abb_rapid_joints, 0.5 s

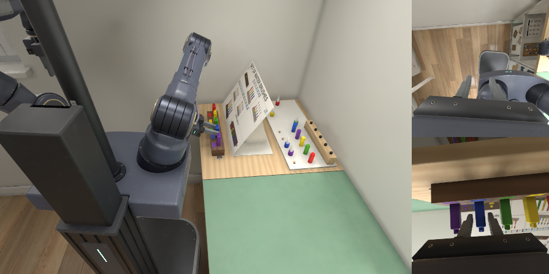R joints 1 76 4 115 -99 91 7, 363 -310 80, 15 -89 -42, 99 16 1, 34. L joints -17 -21 1 121 -18 87 20, 236 236 422, 0 0 -100, 0 -100 0, 40. Torso joints 589. Base. Camera -495 -352 806, 74 8 -67, 9 -100 -2
T_ROB_R: MoveAbsJ [1.5,75.9,4.5,115.0,-98.8,90.9,7.4], vmax, fine, tool0;
T_ROB_R: g_MoveTo 33.9;
T_ROB_L: MoveAbsJ [-16.6,-21.3,1.2,121.1,-18.4,86.8,19.9], vmax, fine, tool0;
T_ROB_L: g_MoveTo 40.5;
Set_torso [588.7];
Set_base [0.0,0.0,0.0];

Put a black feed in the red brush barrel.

T_ROB_R: MoveAbsJ [-1.7,73.9,10.2,115.4,-90.1,94.8,7.4], vmax, fine, tool0;
T_ROB_L: MoveAbsJ [-16.7,-21.4,1.3,121.0,-18.3,87.0,20.0], vmax, fine, tool0;
Set_base [0.1,0.0,0.0];
